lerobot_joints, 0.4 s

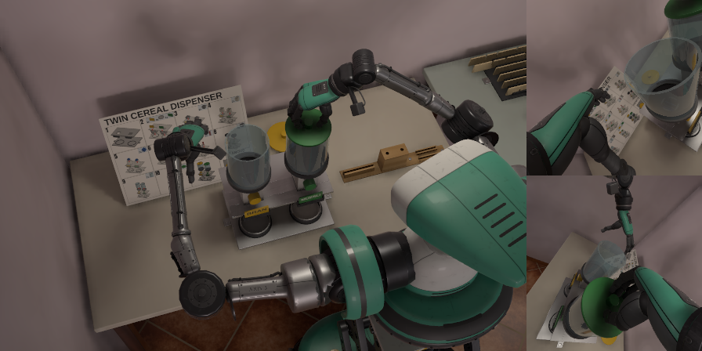R joints 84 3 -52 84 76 -85 -1, 442 154 1186, -1 6 -100, 26 96 6, 33, tips 15 23 124, 21 71 125, 4 71 125, -13 72 122, -27 74 109. L joints -12 92 30 97 104 -68 -18, 469 442 1125, 0 1 -100, -90 43 0, 96, tips 15 26 115, 21 -120 115, 4 -120 116, -12 -121 113, -28 -116 93. Torso joints 302. Base. Camera -394 487 2464, 49 -12 -86, -28 -96 -2
{"right_j1.pos": 84.2, "right_j2.pos": 3.2, "right_j3.pos": -52.3, "right_j4.pos": 84.1, "right_j5.pos": 76.4, "right_j6.pos": -85.0, "right_j7.pos": -1.0, "right_grip.pos": 35, "right_thumb_x.pos": 14.6, "right_thumb_y.pos": 22.5, "right_thumb_z.pos": 124.1, "right_index_x.pos": 21.3, "right_index_y.pos": 71.3, "right_index_z.pos": 125.5, "right_middle_x.pos": 4.4, "right_middle_y.pos": 70.7, "right_middle_z.pos": 124.7, "right_ring_x.pos": -12.7, "right_ring_y.pos": 71.5, "right_ring_z.pos": 121.6, "right_little_x.pos": -27.3, "right_little_y.pos": 73.6, "right_little_z.pos": 109.1, "left_j1.pos": -12.3, "left_j2.pos": 92.1, "left_j3.pos": 30.2, "left_j4.pos": 96.6, "left_j5.pos": 104.4, "left_j6.pos": -68.4, "left_j7.pos": -18.4, "left_grip.pos": 100, "left_thumb_x.pos": 15.1, "left_thumb_y.pos": 25.8, "left_thumb_z.pos": 114.9, "left_index_x.pos": 20.9, "left_index_y.pos": -119.7, "left_index_z.pos": 115.3, "left_middle_x.pos": 4.2, "left_middle_y.pos": -120.4, "left_middle_z.pos": 116.5, "left_ring_x.pos": -12.5, "left_ring_y.pos": -120.5, "left_ring_z.pos": 113.0, "left_little_x.pos": -28.0, "left_little_y.pos": -116.5, "left_little_z.pos": 92.9, "t1.pos": 302.4, "forward.pos": 0.0, "left.pos": 0.0, "turn_left.pos": 0.0}

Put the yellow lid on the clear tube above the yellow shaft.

{"right_j1.pos": 86.9, "right_j2.pos": 1.9, "right_j3.pos": -50.9, "right_j4.pos": 81.9, "right_j5.pos": 77.5, "right_j6.pos": -86.7, "right_j7.pos": -1.0, "right_grip.pos": 35, "right_thumb_x.pos": 14.7, "right_thumb_y.pos": 22.6, "right_thumb_z.pos": 124.2, "right_index_x.pos": 21.3, "right_index_y.pos": 70.5, "right_index_z.pos": 125.5, "right_middle_x.pos": 4.4, "right_middle_y.pos": 70.1, "right_middle_z.pos": 124.7, "right_ring_x.pos": -12.6, "right_ring_y.pos": 71.1, "right_ring_z.pos": 121.5, "right_little_x.pos": -27.2, "right_little_y.pos": 73.8, "right_little_z.pos": 109.1, "left_j1.pos": -12.3, "left_j2.pos": 92.0, "left_j3.pos": 30.2, "left_j4.pos": 96.7, "left_j5.pos": 104.4, "left_j6.pos": -68.4, "left_j7.pos": -18.4, "left_grip.pos": 100, "left_thumb_x.pos": 15.0, "left_thumb_y.pos": 26.0, "left_thumb_z.pos": 114.7, "left_index_x.pos": 20.9, "left_index_y.pos": -119.6, "left_index_z.pos": 115.4, "left_middle_x.pos": 4.3, "left_middle_y.pos": -120.4, "left_middle_z.pos": 116.1, "left_ring_x.pos": -12.4, "left_ring_y.pos": -120.6, "left_ring_z.pos": 113.0, "left_little_x.pos": -28.1, "left_little_y.pos": -117.4, "left_little_z.pos": 92.4, "t1.pos": 302.4, "forward.pos": 0.0, "left.pos": 0.0, "turn_left.pos": 0.0}
